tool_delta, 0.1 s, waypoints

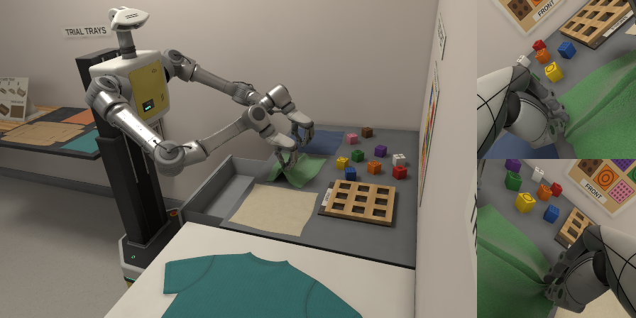R 118 675 1184, 1 100 -1, 94 -1 -35, 0, tips 16 35 134, 25 51 135, 5 51 135, -11 51 131. L 201 674 1354, 1 100 -1, -84 2 54, 0, tips 19 -48 130, 27 -54 135, 6 -51 133, -11 -56 131. Base. Camera 1528, -5 47 88, 99 11 0

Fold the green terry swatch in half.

R498501510500500502500t504535484i494481490m500489494r500501501 L506499510500500500532t496525503i500479502m500477503r500482500 B501500500
